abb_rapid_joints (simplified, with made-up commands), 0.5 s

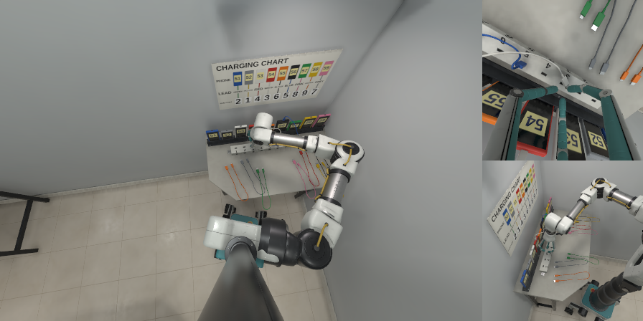R joints 85 26 -100 110 74 -72 -24, 546 37 82, 12 13 -98, -36 93 8, 23, tips 0 -18 200, 16 9 199, -16 9 199. Torso joints 431. Base. Camera 39 6 1080, 35 7 -93, 20 -98 0
MoveAbsJ [84.9,25.7,-100.3,109.7,74.0,-71.9,-24.0], v10, fine, tool0;
g_MoveTo 23.3;
Set_thumb [0.0,-18.0,199.6];
Set_index [15.8,9.1,199.3];
Set_middle [-15.6,8.8,199.5];
Set_torso [430.9];
Set_base [0.0,0.0,0.0];

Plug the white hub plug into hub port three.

MoveAbsJ [86.7,26.4,-100.0,107.4,82.5,-70.0,-59.0], v20, fine, tool0;
g_MoveTo 23.6;
Set_thumb [0.0,-18.5,199.7];
Set_index [15.2,8.7,199.0];
Set_middle [-16.0,9.4,199.3];
Set_base [0.0,0.1,0.0];
